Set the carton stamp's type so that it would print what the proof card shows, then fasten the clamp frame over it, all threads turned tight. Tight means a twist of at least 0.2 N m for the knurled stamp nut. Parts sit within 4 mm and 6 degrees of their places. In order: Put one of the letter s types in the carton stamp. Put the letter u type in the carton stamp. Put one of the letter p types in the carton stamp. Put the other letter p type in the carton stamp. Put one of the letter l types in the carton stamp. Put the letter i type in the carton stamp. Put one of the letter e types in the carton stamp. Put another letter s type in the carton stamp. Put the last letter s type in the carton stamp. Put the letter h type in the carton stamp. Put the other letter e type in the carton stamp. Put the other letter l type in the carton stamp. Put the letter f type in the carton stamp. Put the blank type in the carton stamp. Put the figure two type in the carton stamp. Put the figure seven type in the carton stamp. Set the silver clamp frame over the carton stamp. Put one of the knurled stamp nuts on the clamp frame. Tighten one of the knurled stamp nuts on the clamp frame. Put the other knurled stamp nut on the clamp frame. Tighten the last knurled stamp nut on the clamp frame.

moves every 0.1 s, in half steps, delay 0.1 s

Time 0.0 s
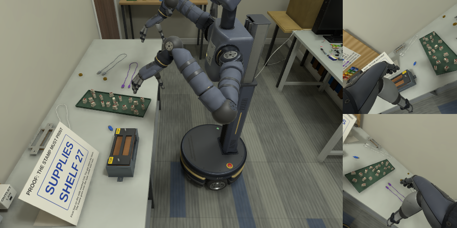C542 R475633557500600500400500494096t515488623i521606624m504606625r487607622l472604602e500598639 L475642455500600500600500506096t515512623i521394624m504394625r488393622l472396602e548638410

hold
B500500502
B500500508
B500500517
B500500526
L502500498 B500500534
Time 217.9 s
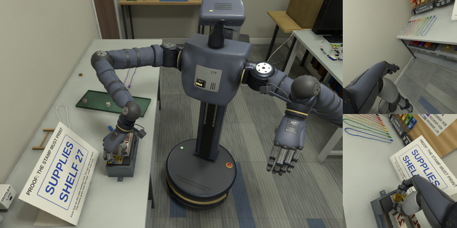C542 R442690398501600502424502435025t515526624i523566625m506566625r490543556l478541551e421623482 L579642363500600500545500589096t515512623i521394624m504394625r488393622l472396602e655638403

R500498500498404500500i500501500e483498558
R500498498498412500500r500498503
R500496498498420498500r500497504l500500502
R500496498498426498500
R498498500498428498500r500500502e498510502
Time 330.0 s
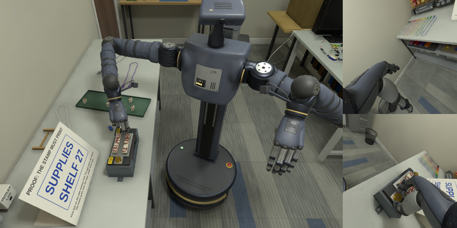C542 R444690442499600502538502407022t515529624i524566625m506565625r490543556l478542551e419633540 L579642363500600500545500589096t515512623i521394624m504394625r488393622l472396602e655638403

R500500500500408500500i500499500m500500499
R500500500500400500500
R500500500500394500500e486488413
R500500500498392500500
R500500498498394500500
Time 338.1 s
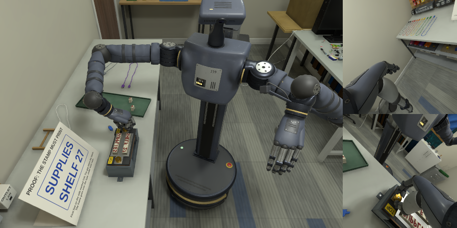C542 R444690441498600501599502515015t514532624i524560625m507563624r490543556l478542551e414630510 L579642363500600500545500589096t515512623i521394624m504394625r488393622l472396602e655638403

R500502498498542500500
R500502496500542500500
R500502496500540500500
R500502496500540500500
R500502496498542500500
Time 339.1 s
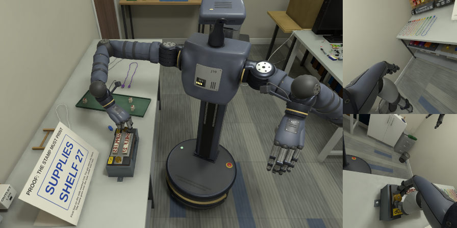C542 R444690442498600502583502444014t513532624i524560625m505562625r490543556l478542551e416632529 L579642363500600500545500589096t515512623i521394624m504394625r488393622l472396602e655638403

R498502496498520500500
R498502496500508500500
Rt510532486i496485494m500485493
hold
R498502496500508500500
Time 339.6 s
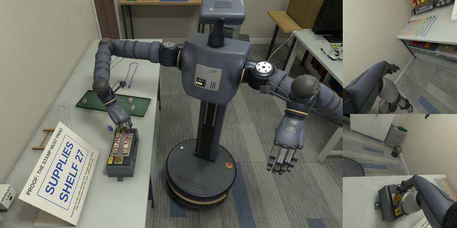C542 R444690442499600502573502431014t512532624i524559625m505563625r490543556l478542551e417632533 L579642363500600500545500589096t515512623i521394624m504394625r488393622l472396602e655638403

R498502496500524500500
R498502496500540502500t511532485
R496502496500546502500
R496502496498540500500
R496502496500524500500
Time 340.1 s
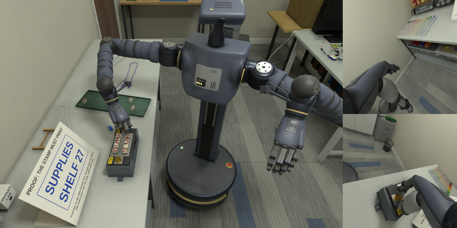C542 R444690442499600502555502417014t512532624i524559625m505563625r490543556l478542551e418632537 L579641363500600500545500589096t515512623i521394624m504394625r488393622l472396602e655638403

Rt512532486i497485494
hold
hold
Rt513532485m500484492
R496502496500506500500
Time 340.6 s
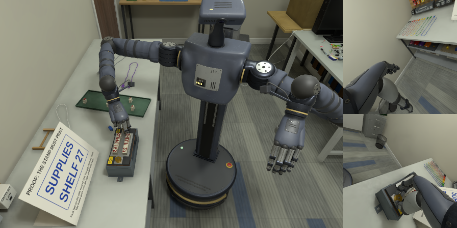C542 R444690442500600502547502412014t512532624i524559625m505563625r490543556l478542551e418633538 L579642363500600500545500589096t515512623i521394624m504394625r488393622l472396602e655638403

R496502496500520500500
R496502496500534502500
R494502499500540502500
R494500499500534500500
R494500497500520500500
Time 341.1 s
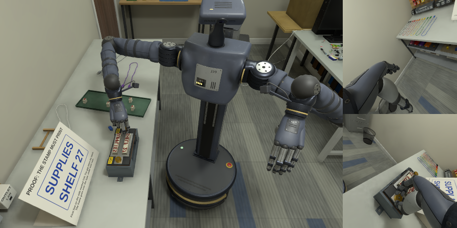C542 R444690442500600502526502403014t513532624i524558625m506564625r490543556l478542551e419633540 L579642363500600500545500589096t515512623i521394624m504394625r488393622l472396602e655638403

Rt514532485
hold
hold
R500500498500500500500
hold
hold
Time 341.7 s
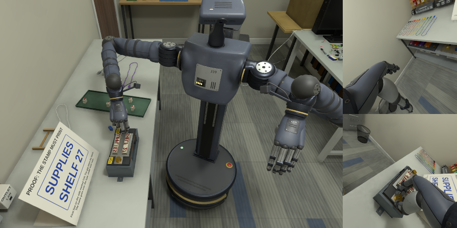C542 R444690442500600502522502402014t512532624i524558625m505564625r490543556l478542551e419633541 L579642363500600500545500589096t515512623i521394624m504394625r488393622l472396602e655638403

R498500498t515532485m500483492
R500500500500500500500
hold
hold
hold
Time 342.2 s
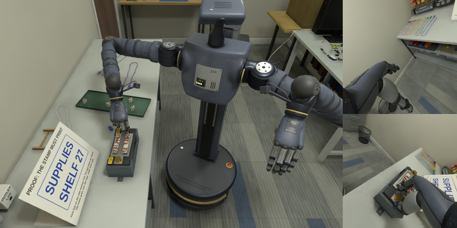C542 R444690442501600501523501403014t513532624i524559625m506564625r490543556l478542551e419633541 L579642363500600500545500589096t515512623i521394624m504394625r488393622l472396602e655638403

Rt513527489i497488495m500486494
Rt505511497i499495498m500494498
Rt500499500i500501500m500501500
Rt500498500i500502500m500502500
Rt501497500i500503500m500503500
Rt501497500i500504500m500504500
R500500500t502492500i500510500m500507500r500499502l500499501
Rt502494500i500511500r500498506l500498505
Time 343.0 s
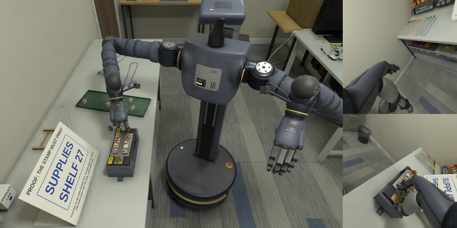C542 R444690442501600501523501403024t513527624i525563625m506568625r490543556l478542551e419633541 L579642363500600500545500589096t515512623i521394624m504394625r488393622l472396602e655638403

Ri499506500r500499504l500499504
Rt501500500r500497504l500499502
R500498500i499499500r500498504l501498503
R496478498502504502500
R494452499m500499500
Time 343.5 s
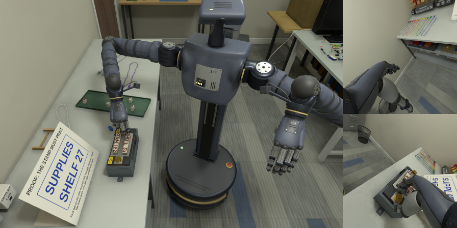C542 R444689442500600502522502403034t515523624i524571625m506573625r490539563l479538557e419633541 L579642363500600500545500589096t515512623i521394624m504394625r488393622l472396602e655638403

R499422506m500498500r500501502l500500501
R504404518l500501501
R514404539
R522414560l500501501
R530430580
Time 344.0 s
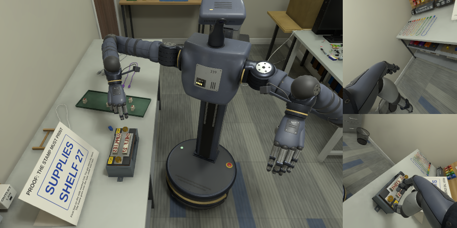C542 R445668447500600502521502402033t515523624i524571625m506571625r490540566l479539559e420632545 L579642363500600500545500589096t515512623i521394624m504394625r488393622l472396602e655638403

R533444589
R530458580
R524470564e528524542
R514484537e514522523
Re503510506
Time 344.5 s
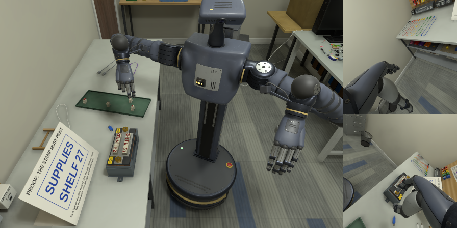C542 R453655467499600502520502402033t515523624i524571625m506571625r490540566l478539559e429636560 L579642363500600500545500589096t515512623i521394624m504394625r488393622l472396602e655638403

hold
hold
R500500500
hold
hold
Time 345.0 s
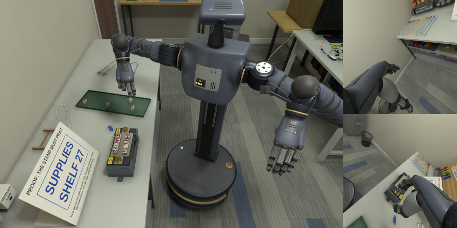C542 R453655467500600502521502402033t515523624i524571625m506571625r490540566l478539559e429638560 L579642363500600500545500589096t515512623i521394624m504394625r488393622l472396602e655638403

hold
hold
hold
hold
hold
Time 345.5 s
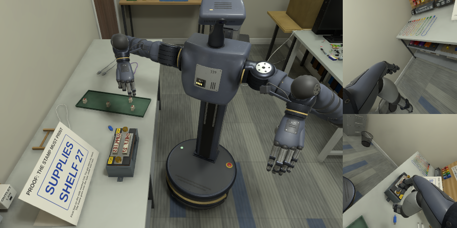C542 R453655467500600502521502402033t515523624i524571625m506571625r490540566l478539559e429638560 L579642363500600500545500589096t515512623i521394624m504394625r488393622l472396602e655638403

hold
hold
hold
hold
hold
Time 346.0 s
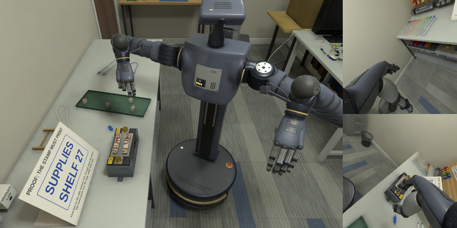C542 R453655467500600502521502402033t515523624i524571625m506571625r490540566l478539559e429638560 L579642363500600500545500589096t515512623i521394624m504394625r488393622l472396602e655638403

done
